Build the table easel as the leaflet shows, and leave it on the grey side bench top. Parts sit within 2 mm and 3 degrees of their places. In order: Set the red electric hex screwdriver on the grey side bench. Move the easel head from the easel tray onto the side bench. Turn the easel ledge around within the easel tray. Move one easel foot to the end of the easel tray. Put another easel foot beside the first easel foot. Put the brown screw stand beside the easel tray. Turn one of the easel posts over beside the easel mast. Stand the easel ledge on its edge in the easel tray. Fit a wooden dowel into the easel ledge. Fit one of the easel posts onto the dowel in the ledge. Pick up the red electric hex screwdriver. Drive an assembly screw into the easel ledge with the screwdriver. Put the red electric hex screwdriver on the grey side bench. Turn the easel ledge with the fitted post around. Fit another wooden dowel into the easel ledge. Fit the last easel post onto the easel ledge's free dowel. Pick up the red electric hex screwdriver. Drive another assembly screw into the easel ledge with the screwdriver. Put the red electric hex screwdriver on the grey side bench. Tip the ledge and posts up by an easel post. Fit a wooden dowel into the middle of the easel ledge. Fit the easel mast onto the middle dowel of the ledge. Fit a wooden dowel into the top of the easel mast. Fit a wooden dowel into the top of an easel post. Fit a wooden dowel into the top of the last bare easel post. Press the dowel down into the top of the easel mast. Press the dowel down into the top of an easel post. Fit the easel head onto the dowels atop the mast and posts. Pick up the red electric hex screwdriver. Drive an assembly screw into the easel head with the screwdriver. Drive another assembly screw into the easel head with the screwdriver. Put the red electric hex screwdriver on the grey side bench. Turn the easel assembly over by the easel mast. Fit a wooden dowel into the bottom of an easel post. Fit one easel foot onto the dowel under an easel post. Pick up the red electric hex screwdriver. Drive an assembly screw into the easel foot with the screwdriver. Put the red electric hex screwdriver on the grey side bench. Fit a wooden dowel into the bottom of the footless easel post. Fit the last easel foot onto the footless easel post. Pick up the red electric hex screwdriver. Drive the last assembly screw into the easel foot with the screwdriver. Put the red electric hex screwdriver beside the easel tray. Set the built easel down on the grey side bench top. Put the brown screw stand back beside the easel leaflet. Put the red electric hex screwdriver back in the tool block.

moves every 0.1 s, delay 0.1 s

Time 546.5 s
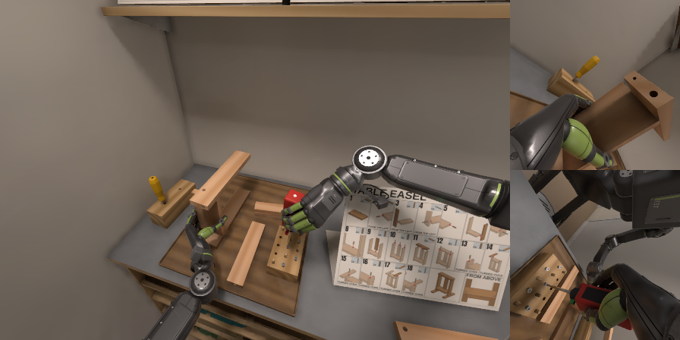C538 R524608336442573538453508412036t515521624i521572625m504571625r487569621l472568609e614562289 L462633362541498591591501459086t515505624i521397625m504411627r487407623l471404607e433632241 E487538

hold
hold
hold
hold
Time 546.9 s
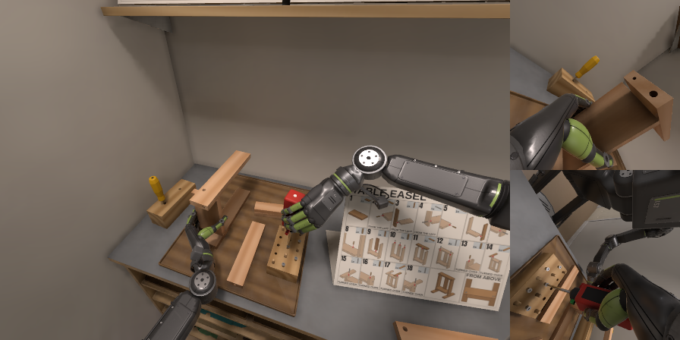C538 R524608336443573538453508412036t515521624i521572625m504571625r487569621l472568609e614562289 L462633362541498591591501459086t515505624i521397625m504411627r487407623l471404607e433632241 E487538

hold
hold
hold
hold
